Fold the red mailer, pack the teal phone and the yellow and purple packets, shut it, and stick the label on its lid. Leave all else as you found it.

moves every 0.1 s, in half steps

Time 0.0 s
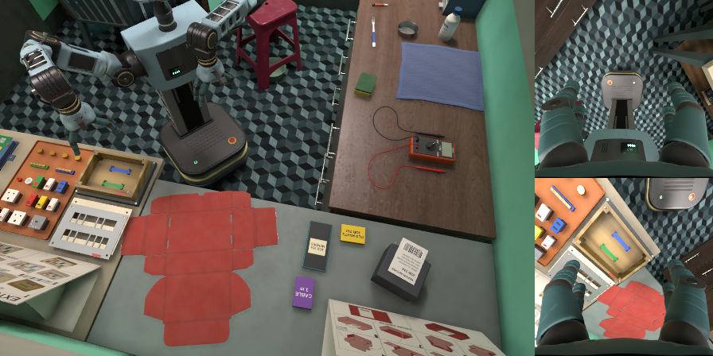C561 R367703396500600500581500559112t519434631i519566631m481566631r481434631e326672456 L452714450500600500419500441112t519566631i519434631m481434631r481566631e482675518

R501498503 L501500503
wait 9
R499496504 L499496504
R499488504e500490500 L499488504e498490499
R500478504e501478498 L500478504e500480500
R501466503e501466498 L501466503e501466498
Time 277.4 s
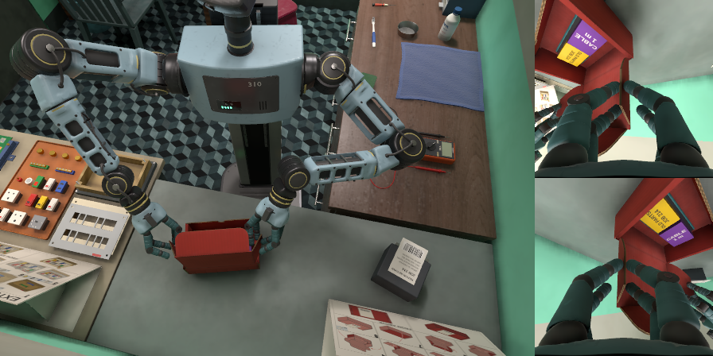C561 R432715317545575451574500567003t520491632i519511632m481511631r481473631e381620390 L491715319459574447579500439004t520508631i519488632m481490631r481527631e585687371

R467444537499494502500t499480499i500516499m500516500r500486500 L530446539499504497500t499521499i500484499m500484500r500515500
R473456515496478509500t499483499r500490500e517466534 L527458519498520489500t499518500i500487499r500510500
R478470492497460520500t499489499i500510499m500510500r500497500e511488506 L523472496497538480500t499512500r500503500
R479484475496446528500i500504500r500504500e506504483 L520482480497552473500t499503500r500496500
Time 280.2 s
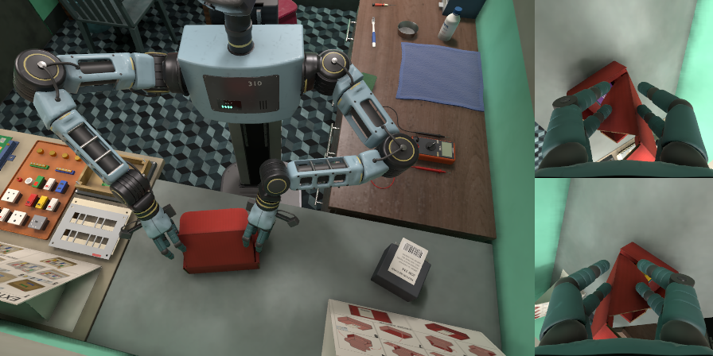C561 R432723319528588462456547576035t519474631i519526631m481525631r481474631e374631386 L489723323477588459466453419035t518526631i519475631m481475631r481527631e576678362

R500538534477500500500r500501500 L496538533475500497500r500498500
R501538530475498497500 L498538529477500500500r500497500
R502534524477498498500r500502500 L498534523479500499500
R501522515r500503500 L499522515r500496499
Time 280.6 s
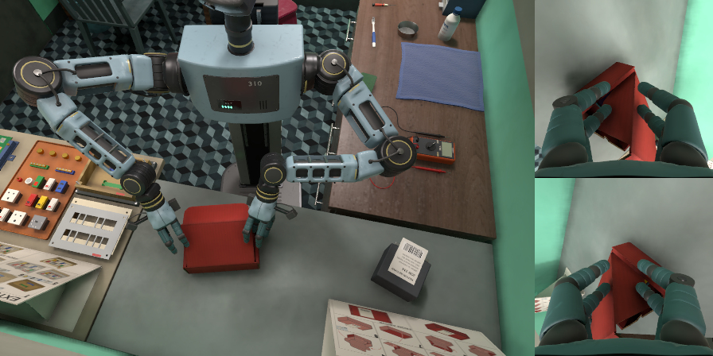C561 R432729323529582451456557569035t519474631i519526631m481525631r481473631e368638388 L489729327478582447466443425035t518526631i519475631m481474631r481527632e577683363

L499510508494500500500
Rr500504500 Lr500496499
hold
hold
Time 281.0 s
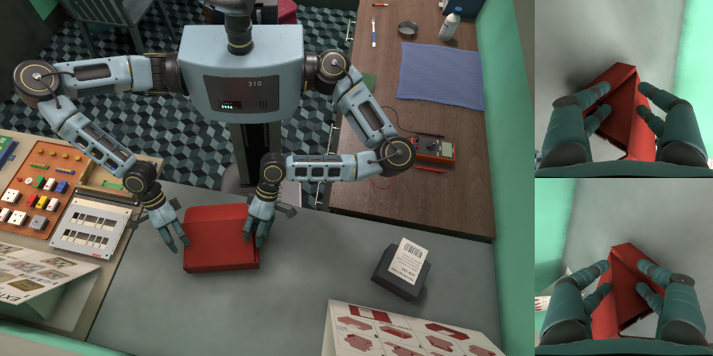C561 R432730323529581450456558568035t519474631i519526631m481525631r481474631e367641389 L489730327477581446466441426035t518526631i519475631m481474631r481526631e577684364

R488488491t500496500i500504500m500504500r500499500 Lm500502499
R477472481t500492501i500509500m500509500r500493500 Lr500496499
R473450464t500493500i500508500r500492499e528438506
R473432452e535432504
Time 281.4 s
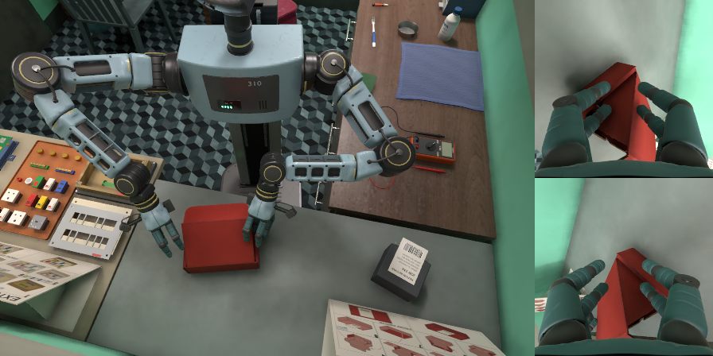C561 R429725320530581450456558568049t519467631i519533631m481533631r481468631e368637390 L488730327478581446466442426035t518526631i519475631m481474631r481526631e577684364

R477420442r500497500e528446506
R481420442t500499500e514470509 Lm500502500r500495500
R490442460
R494468481 Lm500503500
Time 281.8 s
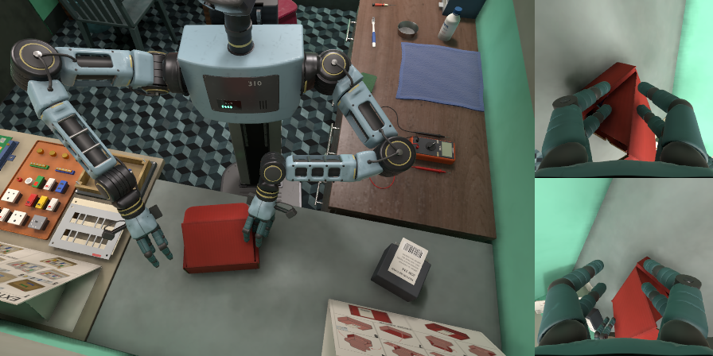C561 R426714311529581450456558568051t519466631i519534631m481534631r481466631e371630392 L489730327477581446466441426035t518526631i519475631m481474631r481526631e577684364

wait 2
Lr500494499
hold
R499500502500502500500
R489496502500506500500
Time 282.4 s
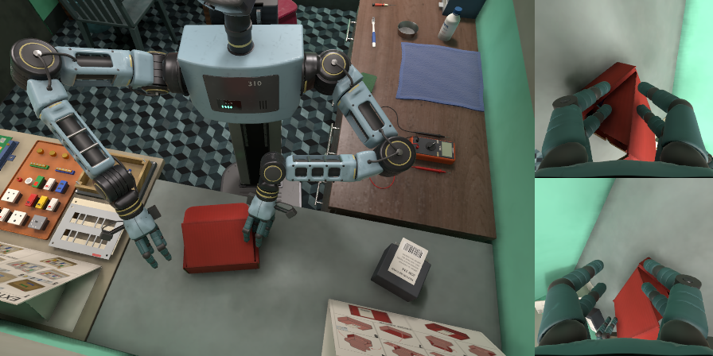C561 R426713310529581450456558568051t519466631i519534631m481534631r481466631e371630392 L489730327477581446466441426035t518526631i519475631m481474631r481526631e577684364

R468492501500512500500
R442486500501520498500
R416482501501530496500 Lr500493498
R395480506505538493500
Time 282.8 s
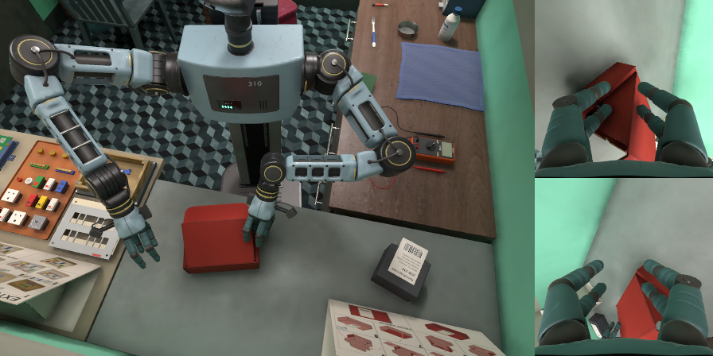C561 R417711310525581447464558573051t519466631i519534631m481534631r481466631e368630397 L489730327477581446466441426035t518526631i519475631m481474631r481526631e577684364

R384482514506546489500
R381490526511550483500e455544573
R389502535513552477500e455560575
R410514541518552468500e454580570
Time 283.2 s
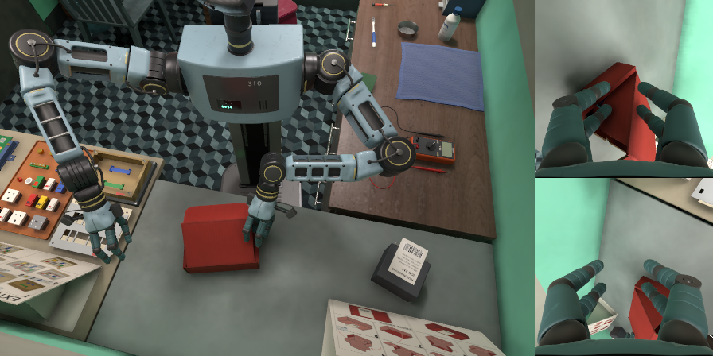C561 R398709313518582446490556582052t519466631i519534631m481534631r481466631e360637409 L489730327477581446466441426035t518526631i519475631m481474631r481526631e577684364

R441524542521550461500e461596558
R481532540523546455500e468612539
R524536533527538450500e477624517
R568536523530526449500
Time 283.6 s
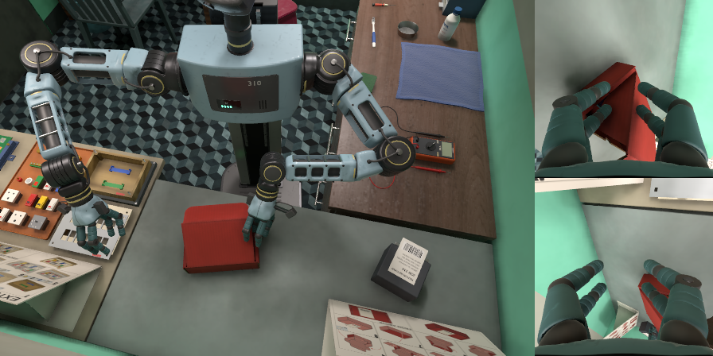C561 R391714319524583451526543586052t519466631i519534631m481534631r481466631e354654418 L488730327477581446466442426035t518526631i519475631m481474631r481525631e577683364

R610530514533512453500e498630459 Lm500503499
R644520509535498458500e514626428
R673502507534486468500e528608402 Lr500494499
R687486513532474478500e540578383
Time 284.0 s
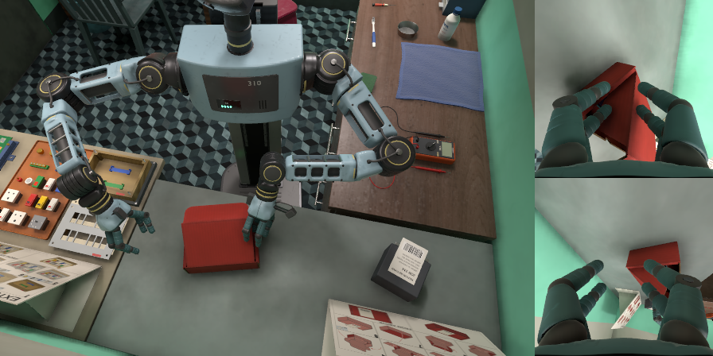C561 R409718321542583464538520590052t519466631i519534631m481534631r481466631e355675409 L488730327478581446466442426035t518526631i519475631m481475631r481525631e577684364

R687472521529468492500e551546370
R675462529526462505500e563516361 Lm500503500
R657458538520462520500e570490364
R634458542514464531500e576464372
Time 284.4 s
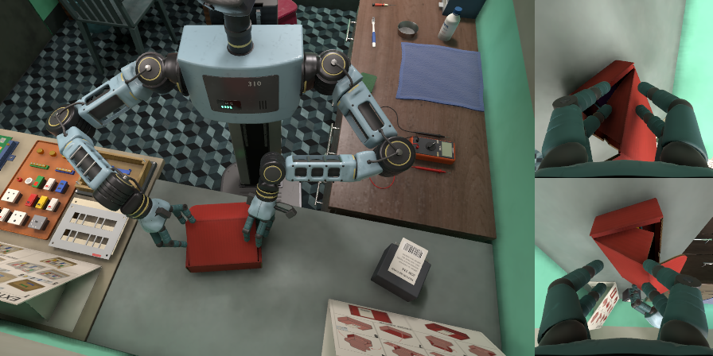C561 R442713326549587490518502598050t519466631i519533631m481534631r481466631e365680387 L489730327478581446466442426035t518526631i519475631m481475631r481524631e577684364

R612464544507468539500e576446388 Lr500495500
R595468542502472541500i500512503e580436400
R580476538497478542500i500524507e578434416
R494502498500502496500t500502500i500534510m500498500r500502500e495508507 L497500501500500500500m500509500r500488499
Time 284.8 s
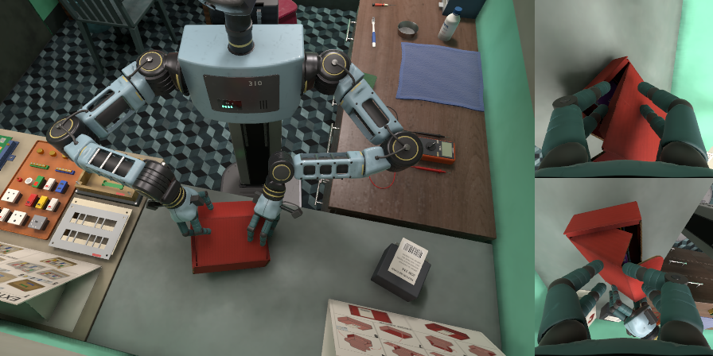C561 R454708331528596499501501600024t519466631i519506621m481534631r481466631e376669370 L492730328474579445464439429035t518526631i519475631m481469631r481531632e582683367

Ri500543511 Lr500486498
Ri500546509 Lm500513499r500485498
Ri500536502 L491498496m500512499
Ri500528499 Lm500512498r500490498
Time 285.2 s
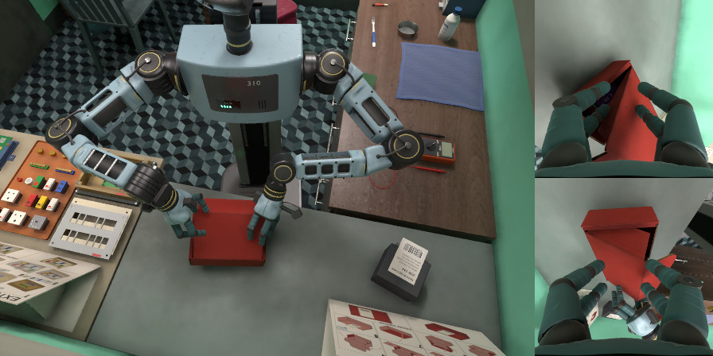C561 R451708330532595499502501600060t519468631i519544632m481533631r481467631e373673374 L491730328471579446463438430035t518526631i519475631m481475631r481523631e583683368

Ri500502500 Lm500508499
Ri500484500 Lm500504499r500495498
Ri500479500 Lm500502499r500496498
L499500502501498498500m500501499r500497498
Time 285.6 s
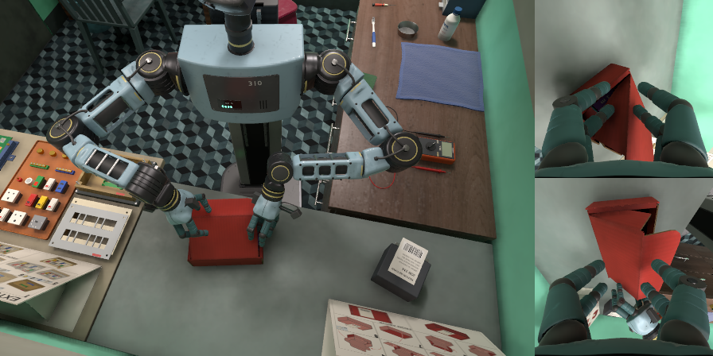C561 R452709330533595498504501600060t519468631i519544632m481532631r481468631e373673375 L491730327474580446464440429035t518526631i519475631m481479631r481521631e581683366

R506502507501500503500i500492499 Lm500500499r500498499
R532506523500496517500 Lr500499500
R559510541500494534500i500498500 Lm500499500
R576514552500492545500 L501498503r500501500
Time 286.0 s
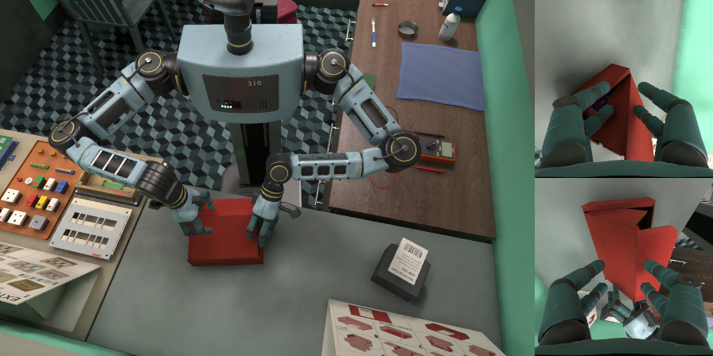C561 R456710333525597499502501600049t519468631i519533631m481532631r481468631e377673370 L491730327475580446464440428035t518526631i519475631m481478630r481521630e581683366

R575522556499492547500 Lm500498501r500501500
R554536548498494533500 Lr500501500
R530548539499496519500 Lm500498501r500501500
R512550526
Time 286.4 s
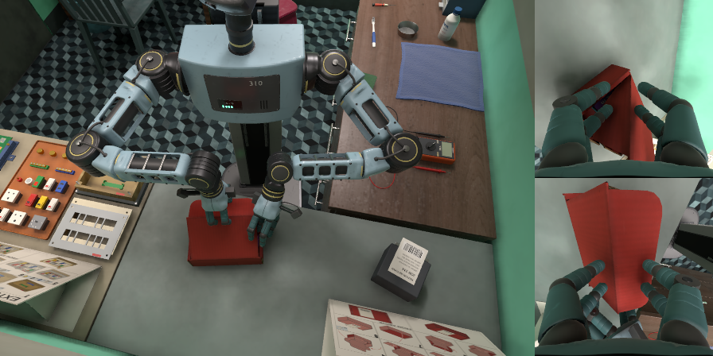C561 R466715341504600499498501600048t519468631i519532631m481532631r481468631e390672361 L492730327475580446464440428035t518526631i519475631m481476631r481523631e581683366

R503544516 Lm500498500r500501500
R500530506500500500500 Lr500502501
hold
Lm500503499
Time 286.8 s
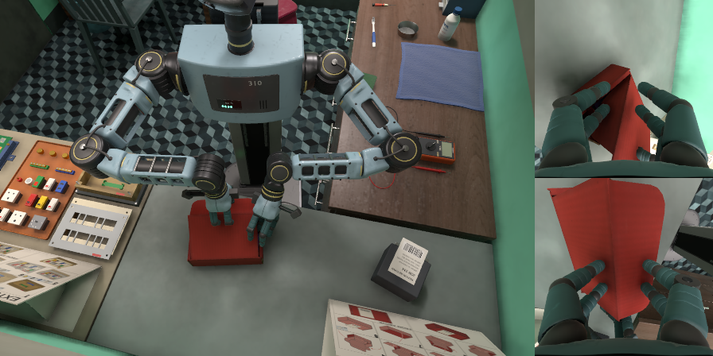C561 R466721343503600499498501600049t519468631i519533631m481532631r481468631e391674361 L491730327475580446464440428035t518526631i519475631m481471632r481525631e581683366

Lm500504499
hold
Lt500499500i500501500m500502499r500498500
L509494499t500495500i500505500m500501500r500494500
L524484494
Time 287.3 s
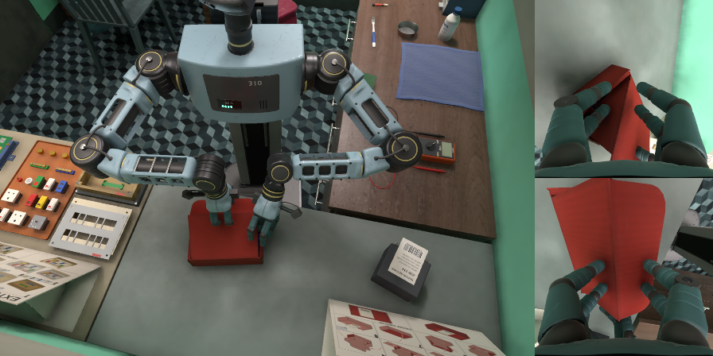C561 R466721342503600499498501600049t519468631i519533631m481532631r481468631e391674361 L492729327475580446464440428030t518523631i519477631m481471631r481522631e581683366

L533466480t500495500i500505500m500501500r500494500
L533444463t500495500i500504500m500501500r500494500
Ri500499500 L523436445500508500500t500495500i500504500r500494500
L511440431501524503500t500495500i500504500r500494500
